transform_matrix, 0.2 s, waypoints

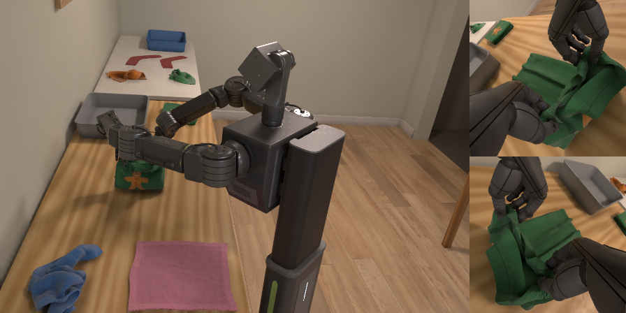R 556 -6 118, -17 16 -97, 90 -37 -22, 1, tips 14 36 102, 17 50 105, 3 50 104, -11 45 102, -23 46 91. L 637 76 117, -17 17 -97, -38 90 22, 3, tips 15 -35 103, 17 -51 105, 4 -50 104, -11 -46 103, -23 -47 92. Base. Camera -579 1049 964, 52 -72 -46, -78 -62 10
right matrix: 0.393 0.903 -0.173 0.556 0.915 -0.367 0.165 -0.006 0.086 -0.223 -0.971 0.118; gripper: 0.001; thumb: 0.014 0.036 0.102; index: 0.017 0.050 0.105; middle: 0.003 0.050 0.104; ring: -0.011 0.045 0.102; little: -0.023 0.046 0.091
left matrix: -0.908 -0.380 -0.174 0.637 -0.408 0.897 0.168 0.076 0.093 0.224 -0.970 0.117; gripper: 0.003; thumb: 0.015 -0.035 0.103; index: 0.017 -0.051 0.105; middle: 0.004 -0.050 0.104; ring: -0.011 -0.046 0.103; little: -0.023 -0.047 0.092
base: 0.000 0.000 0.000

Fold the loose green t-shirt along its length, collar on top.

right matrix: 0.394 0.904 -0.167 0.559 0.915 -0.368 0.165 -0.009 0.087 -0.218 -0.972 0.116; gripper: 0.000; thumb: 0.015 0.050 0.096; index: 0.017 0.040 0.101; middle: 0.003 0.045 0.102; ring: -0.010 0.046 0.103; little: -0.023 0.047 0.091
left matrix: -0.909 -0.381 -0.169 0.641 -0.407 0.898 0.169 0.073 0.087 0.223 -0.971 0.115; gripper: 0.000; thumb: 0.015 -0.052 0.096; index: 0.017 -0.039 0.101; middle: 0.004 -0.046 0.102; ring: -0.011 -0.046 0.102
base: 0.037 -0.035 -0.002
